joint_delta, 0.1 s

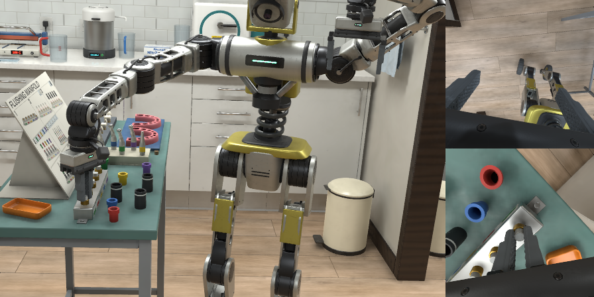R joints 83 21 -95 20 -85 81 -75, 616 -336 56, 0 0 -100, 96 -27 0, 13. L joints -13 130 43 106 135 -99 40, 338 272 389, 0 0 -100, 0 -100 0, 110. Torso joints 474. Base. Camera 1832 334 626, -92 -24 -30, -27 96 5

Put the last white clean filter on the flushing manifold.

R498496500492500499496487 L499501500499500500500500 B500500500
